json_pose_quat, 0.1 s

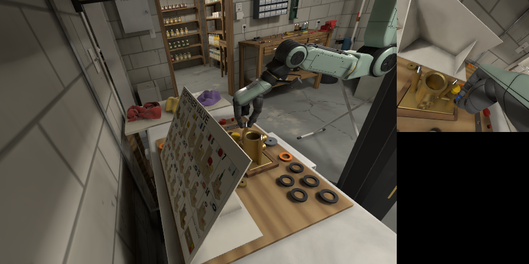R 485 166 116, 5 0 -100, 98 17 5, 0, tips 20 44 149, 21 70 151, 9 53 79, -13 50 71. Base. Camera 499 752 476, 24 -80 -55, -97 -20 -13
{"arm": {"position": [0.485, 0.166, 0.116], "rotation": [0.018, 0.642, 0.766, 0.018], "gripper": 0.000, "thumb": [0.020, 0.044, 0.149], "index": [0.021, 0.070, 0.151], "middle": [0.009, 0.053, 0.079], "ring": [-0.013, 0.050, 0.071]}, "base": [0.000, 0.000, 0.000]}

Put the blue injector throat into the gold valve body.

{"arm": {"position": [0.485, 0.164, 0.113], "thumb": [0.021, 0.048, 0.147], "index": [0.022, 0.066, 0.149], "middle": [0.008, 0.053, 0.080]}}
